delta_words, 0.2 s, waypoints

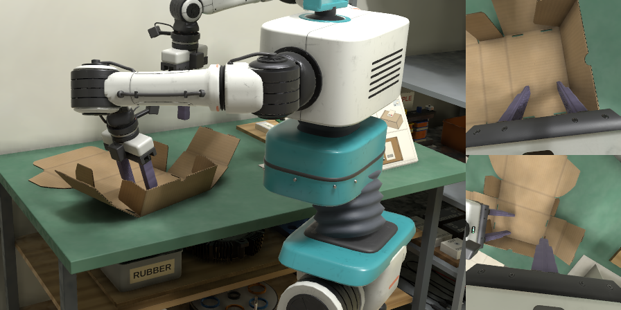R -99 529 1705, 0 100 -1, 54 1 84, 0. L -185 690 1579, 20 95 23, 74 0 -67, 69. Base. Camera 707, 1 35 94, 100 -4 0

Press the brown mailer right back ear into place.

R left 12 down 11 away 11 tipnear 1 ccw 14 open 40 L right 2 down 10 tipaway 0 B500500500
